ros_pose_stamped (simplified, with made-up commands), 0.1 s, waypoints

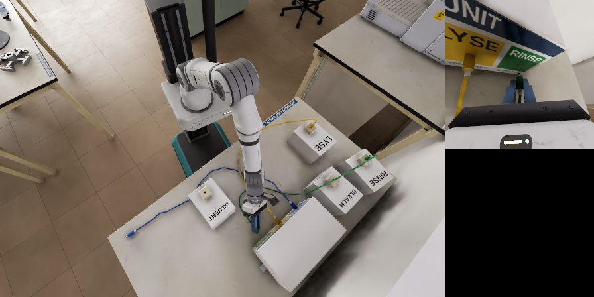R 706 -36 69, 73 -30 -61, 16 -80 58, 14. Base. Camera 689 -173 927, -38 19 -91, 45 89 0
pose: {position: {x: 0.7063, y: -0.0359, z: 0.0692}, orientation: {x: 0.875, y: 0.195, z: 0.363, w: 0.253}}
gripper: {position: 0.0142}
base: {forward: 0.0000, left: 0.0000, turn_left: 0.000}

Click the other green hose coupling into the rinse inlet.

pose: {position: {x: 0.7083, y: -0.0353, z: 0.0659}, orientation: {x: 0.875, y: 0.194, z: 0.364, w: 0.253}}
gripper: {position: 0.0004}
